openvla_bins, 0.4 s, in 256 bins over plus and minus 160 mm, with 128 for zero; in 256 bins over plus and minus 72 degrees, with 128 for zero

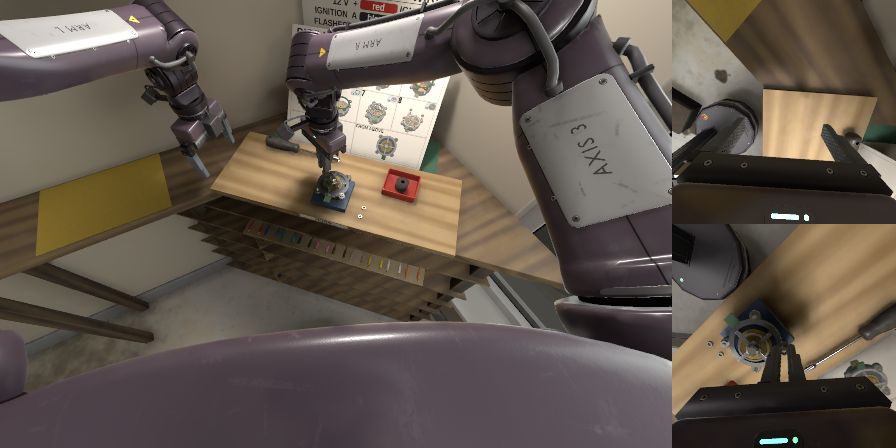R -29 -151 667, 0 50 87, -61 -68 39, 9. L -297 -173 650, 0 50 87, 32 -82 47, 110. Base. Camera 589, 0 -50 -86

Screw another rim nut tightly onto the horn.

128 132 134 127 127 128 0 128 128 128 128 128 128 255 128 128 128
